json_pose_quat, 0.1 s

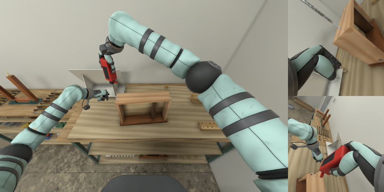R 506 167 458, -3 8 -100, 64 77 4, 36, tips 4 15 103, 18 62 105, 5 64 106. L 553 246 219, 29 -9 -95, -62 74 -26, 0, tips 18 -37 68, 15 -40 105, 5 -37 63. Base. Head 0 42. Camera 87 2 684, 73 0 -68, 0 -100 0
{"right": {"position": [0.506, 0.167, 0.458], "rotation": [0.030, -0.339, -0.940, -0.034], "gripper": 0.036, "thumb": [0.004, 0.015, 0.103], "index": [0.018, 0.062, 0.105], "middle": [0.005, 0.064, 0.106]}, "left": {"position": [0.553, 0.246, 0.219], "rotation": [0.121, -0.348, 0.925, -0.095], "gripper": 0.000, "thumb": [0.018, -0.037, 0.068], "index": [0.015, -0.040, 0.105], "middle": [0.005, -0.037, 0.063]}, "base": [0.000, 0.000, 0.000], "head": [-0.001, 0.732]}

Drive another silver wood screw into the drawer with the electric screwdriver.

{"right": {"position": [0.506, 0.168, 0.459], "rotation": [0.029, -0.339, -0.940, -0.033], "gripper": 0.021, "thumb": [0.009, 0.038, 0.098], "index": [0.017, 0.050, 0.102], "middle": [0.005, 0.052, 0.102]}, "left": {"position": [0.552, 0.246, 0.219], "thumb": [0.018, -0.037, 0.067]}}
